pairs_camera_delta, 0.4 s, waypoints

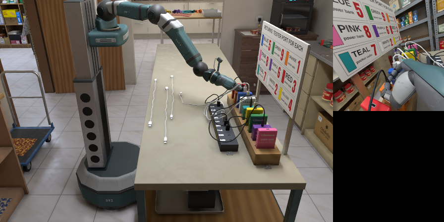R 377 -103 1348, 88 37 31, 16 39 -91, 0, tips 20 37 105, 19 55 108, 7 44 65. Base. Camera 639, -1 -89 -45

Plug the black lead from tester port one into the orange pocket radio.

position x=-1 y=+3 z=+2 rotation rx=+0.0 ry=+0.0 rz=+0.0 grip=+11 thumb thumb_x=-2 thumb_y=-8 thumb_z=+2 index index_x=-2 index_y=+11 index_z=-1 middle middle_x=+0 middle_y=+0 middle_z=+8 | base forward=+0 left=+0 turn_left=+0.0
